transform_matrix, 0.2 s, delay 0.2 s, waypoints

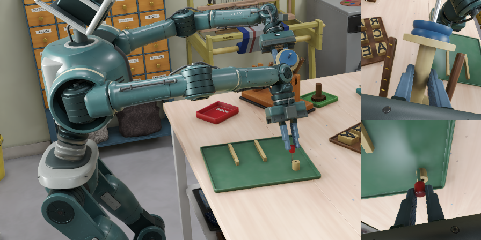R 620 -152 76, 10 -43 -90, 97 23 0, 16. L 648 122 222, 11 -78 -62, -99 -11 -4, 23. Base. Camera 348 -1588 854, -3 91 -42, 100 -1 -8
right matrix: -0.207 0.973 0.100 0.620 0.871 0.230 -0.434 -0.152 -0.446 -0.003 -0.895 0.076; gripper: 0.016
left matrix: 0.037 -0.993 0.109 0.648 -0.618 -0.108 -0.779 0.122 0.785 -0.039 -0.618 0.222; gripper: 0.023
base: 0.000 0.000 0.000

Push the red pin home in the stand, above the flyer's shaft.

right matrix: -0.215 0.971 0.105 0.621 0.869 0.239 -0.433 -0.143 -0.446 -0.002 -0.895 0.092; gripper: 0.007
left matrix: 0.036 -0.993 0.109 0.647 -0.618 -0.108 -0.779 0.122 0.785 -0.039 -0.618 0.223; gripper: 0.010
